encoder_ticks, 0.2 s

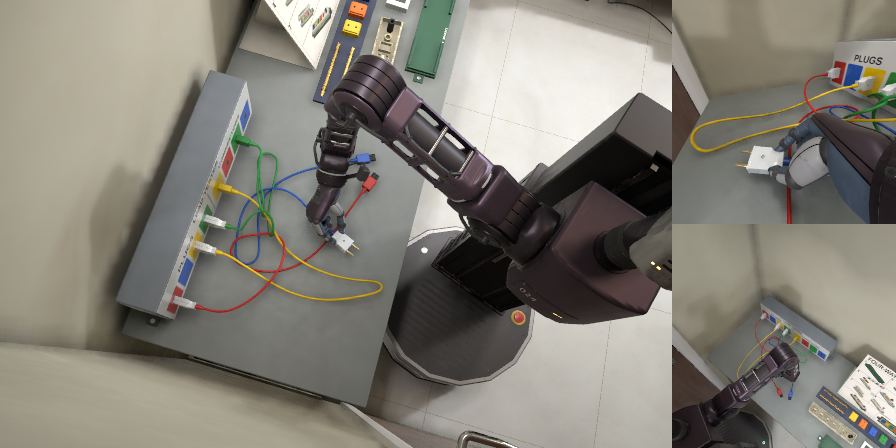R joints -9 120 -84 116 66 59 60, 209 -394 844, 19 66 -73, 96 -28 0, 5, tips 12 26 104, 18 50 106, 6 37 59, -9 33 53, -18 33 47. Torso joints 589. Base. Camera 474 -284 1915, -26 -11 -96, -59 80 6
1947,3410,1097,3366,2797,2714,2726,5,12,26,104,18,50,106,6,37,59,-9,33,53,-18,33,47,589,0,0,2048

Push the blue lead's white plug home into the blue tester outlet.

1938,3430,1111,3327,2785,2764,2864,0,15,42,98,17,32,98,6,37,56,-9,33,51,-17,33,45,589,0,0,2048
